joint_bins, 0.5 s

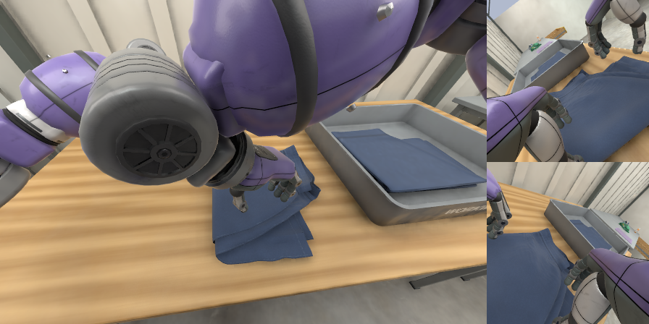R joints 156 15 -101 127 -73 110 -9, 374 -67 907, 0 -4 -100, 42 -91 4, 52, tips 15 14 124, 21 80 125, 4 80 126, -12 81 121. L joints 119 27 -71 80 111 -76 -47, 553 1 886, -1 -7 -100, 13 99 -7, 52, tips 15 -13 124, 21 -80 126, 4 -81 125, -13 -81 122. Torso joints 264. Base. Head -9 43. Camera 210 -12 1151, 72 -11 -68, -15 -99 0

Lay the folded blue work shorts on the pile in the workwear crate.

119 93 122 93 144 129 158 139 128 128 128 128 128 128 128 128 128 128 128 128 125 129 129 130 127 131 126 139 128 128 128 128 128 128 128 128 128 128 128 128 128 128 128 128 128 128
